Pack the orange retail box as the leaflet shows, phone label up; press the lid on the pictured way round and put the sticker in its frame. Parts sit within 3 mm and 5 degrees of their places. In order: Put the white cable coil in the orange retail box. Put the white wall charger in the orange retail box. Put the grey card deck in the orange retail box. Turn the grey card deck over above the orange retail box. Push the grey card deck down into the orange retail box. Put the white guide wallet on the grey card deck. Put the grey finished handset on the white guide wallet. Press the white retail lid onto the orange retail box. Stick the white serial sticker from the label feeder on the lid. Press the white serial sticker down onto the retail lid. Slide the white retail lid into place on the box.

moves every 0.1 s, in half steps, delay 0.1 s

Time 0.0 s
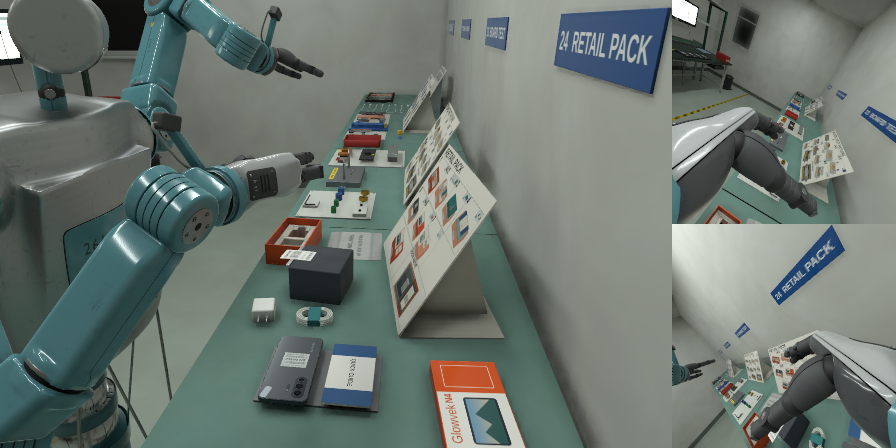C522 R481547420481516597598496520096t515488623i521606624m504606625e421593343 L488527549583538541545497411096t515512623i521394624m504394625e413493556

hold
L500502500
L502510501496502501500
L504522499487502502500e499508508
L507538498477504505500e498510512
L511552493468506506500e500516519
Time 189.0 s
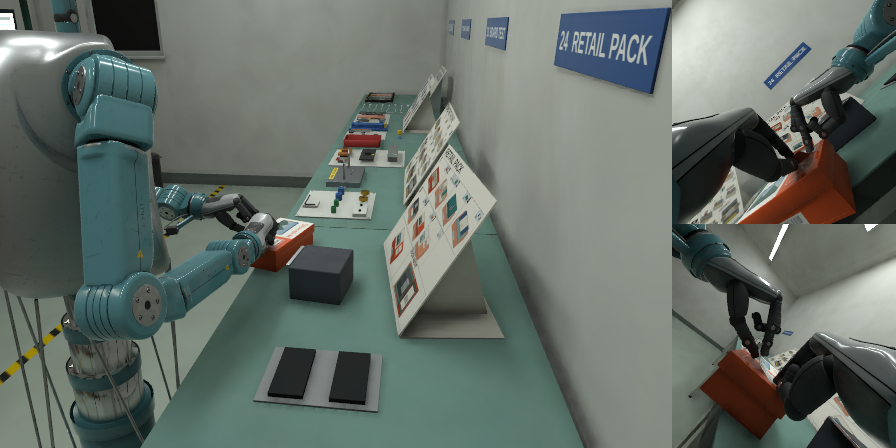C522 R466620520522569569522428566000t521544581i517548625m506543574e430593403 L456615529574566488436575515000t515464624i517451625m506456566e335595556

L494498506t500503500i500497500
L489496510t499506500i499490500m500500503
L484496514t499507500m500500505
Ri500498499 L480498516i499492501m500500502
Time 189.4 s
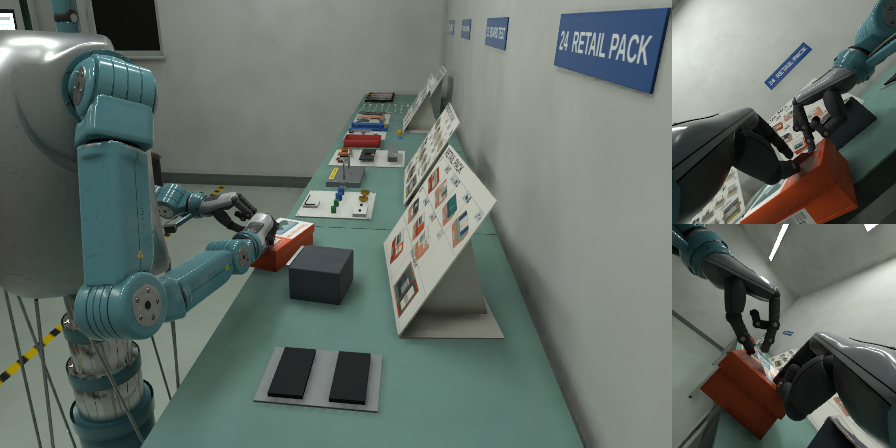C522 R466620520522569569522428566000t521544581i517549625m506543574e430593403 L454615531574566488436575515003t516469624i517445625m507456568e334595557

L477498519t498504500i499496501m500500502
L475498520m500500502
L475496520
L486498514m500500502
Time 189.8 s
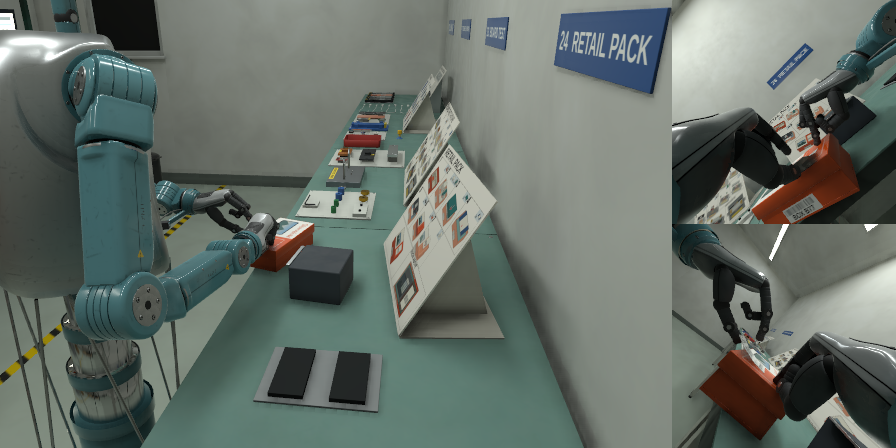C522 R466620520522569569522428566000t521544581i517548624m506543574e430593403 L449614535574566488436575515011t514473624i516439626m507456571e329592559

Lm500500502
L500500500t501499500
Lm500500502
L500500500t501498500
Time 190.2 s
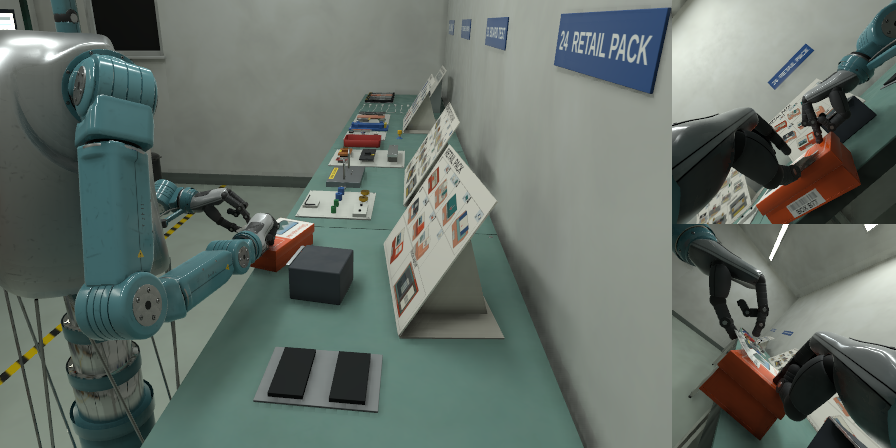C522 R466620520522569569522428566000t521544581i517547624m506543574e430593403 L448614536574566488436575515011t514473624i515439626m507456573e327591561

Ri500500499
Lt500498500
hold
Ri500501500
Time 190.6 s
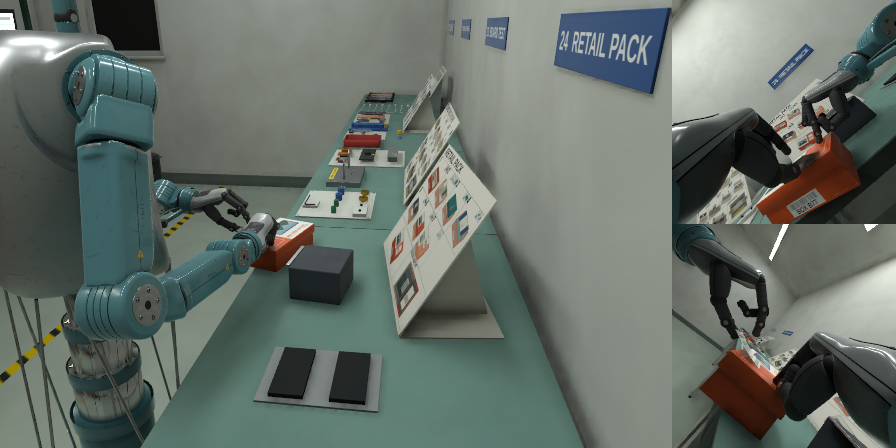C522 R466620520522569569522428566000t521544581i517548624m506543574e430593403 L448614536574566488436575515009t515471624i515439626m507456575e327591561

hold
hold
hold
hold
Ri500501500 L498494501i500501500
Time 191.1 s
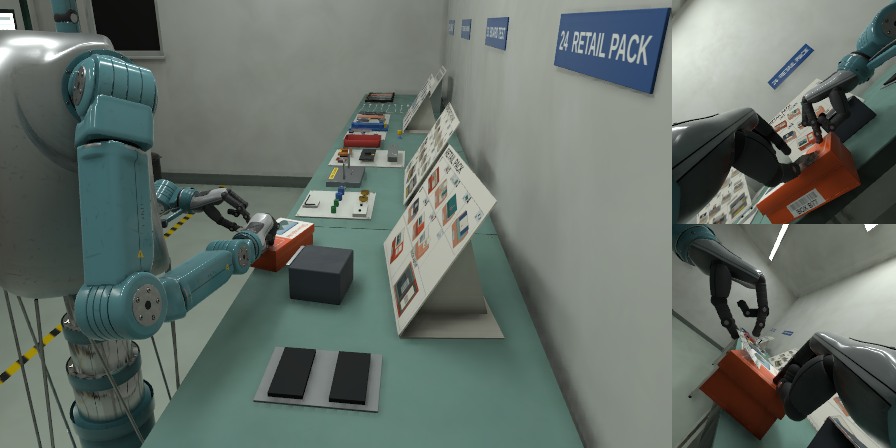C522 R466620520522569569522428566000t521544581i517548624m506543574e430593403 L448614536574566488436575515008t515471624i515439626m507456575e327591561

L496490501i501505500
Ri500502500 L496492501
Ri499502500 Li501506500
Ri499502500 Li500506500
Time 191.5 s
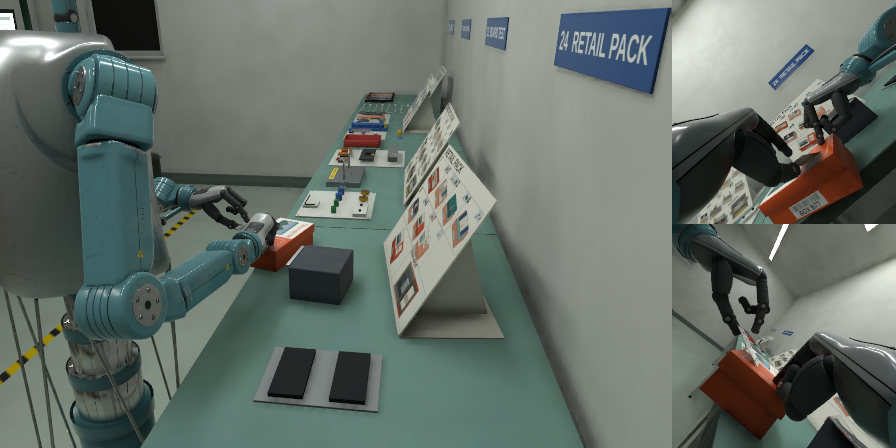C522 R466620520522569569522428566000t521544581i517548624m506543574e430593403 L447613536574566488436575515006t515471624i516443626m507456575e326591561

Ri499502500 Li500505500
Ri499503500 Lt500497500i500503499m500500499
Ri499503500 Lt501494499i501504498m500500497
Ri499504500 Li501502498
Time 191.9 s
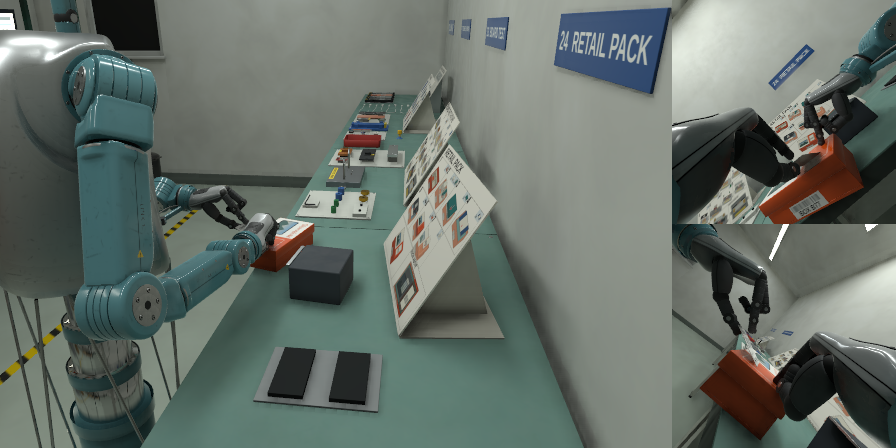C522 R466620520522569569522428566000t521544581i517548625m506543574e430593403 L447613536574566488436575515001t515470624i517449625m507456574e326591561

Lt501491499i501504499m500500497
Ri499504500 L501500502t500493499m500500497
Li500503499m500500497
Ri499504500 Lt500495499i501505498m500500497
